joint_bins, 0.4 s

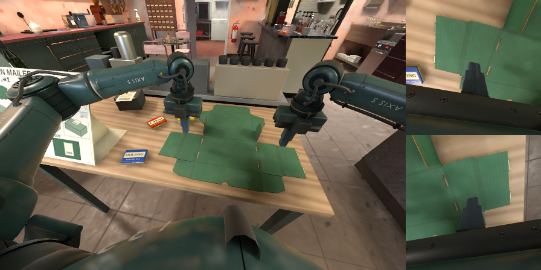R joints 92 43 -83 102 -88 97 -121, 464 -181 86, 2 0 -100, -1 -100 0, 0. L joints 92 37 -84 99 -87 98 -117, 464 150 87, 0 2 -100, 1 -100 -2, 0. Torso joints 251. Base. Head 11 43. Camera 110 16 404, 72 15 -68, 20 -98 0

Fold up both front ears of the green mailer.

113 164 119 195 113 124 157 0 114 162 119 197 114 124 163 2 128 128 128 128 128 128
